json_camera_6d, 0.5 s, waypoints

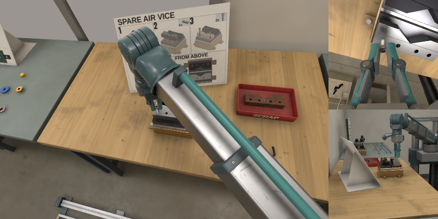R -27 -15 593, 12 53 84, 98 -19 -2, 10. Base. Camera 638, -12 -52 -84
{"arm": {"position": [-0.027, -0.015, 0.593], "rotation": [-0.146, -0.827, 0.543, 0.982, -0.190, -0.024], "gripper": 0.010}, "base": [0.000, 0.000, 0.000]}

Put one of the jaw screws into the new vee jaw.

{"arm": {"position": [-0.025, -0.007, 0.606], "rotation": [-0.147, -0.832, 0.534, 0.981, -0.193, -0.030], "gripper": 0.000}, "base": [0.000, 0.000, 0.000]}
